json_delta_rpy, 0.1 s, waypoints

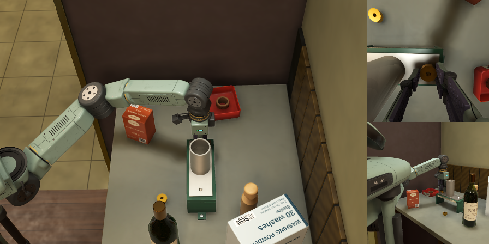R 794 -192 127, 0 0 -100, 54 84 0, 32. Base. Camera 301 -946 1442, 30 52 -80, 84 -55 -4

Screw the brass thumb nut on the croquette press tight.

{"arm": {"position": {"x": -0.6, "y": 0.3, "z": 1.2}, "rotation": {"roll": 0.0, "pitch": 0.0, "yaw": -4.8}, "grip": 0.34}, "base": {"forward": 0.1, "left": 0.2, "turn_left": 0.0}}
